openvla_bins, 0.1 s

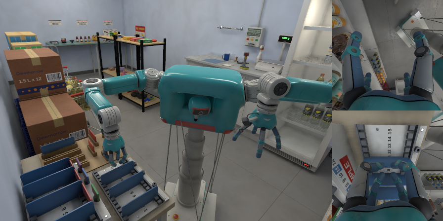R -211 214 806, 0 90 44, 100 4 -7, 22, tips 0 -18 123, 18 0 123, 0 18 123, -18 0 123. L 321 113 681, -3 89 45, -96 -16 24, 126, tips 0 73 123, 73 0 123, 0 -73 123, -73 0 123. Base. Camera 1485, 3 -89 -45

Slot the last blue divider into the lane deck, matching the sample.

117 122 137 128 128 128 47 128 128 128 128 128 128 128 128 128 128 128 128 128 128 128 128 128 128 255 128 128 128 128 128 128 128 128 128 128 128 128 128 128 128
